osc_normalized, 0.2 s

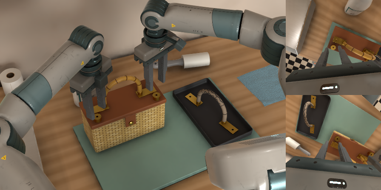R 741 -108 1023, 0 0 -100, -37 93 0, 42. L 702 97 1024, 0 0 -100, 56 -83 1, 42. Base. Camera -176 278 2018, 64 -24 -73, -37 -93 -2

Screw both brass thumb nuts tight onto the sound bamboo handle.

[-0.017, 0.006, -0.003, 0.002, 0.001, 0.668, 0.34, 0.000, 0.000, 0.000, 0.000, 0.000, 0.000, 0.35, 0.000, 0.000, 0.000]
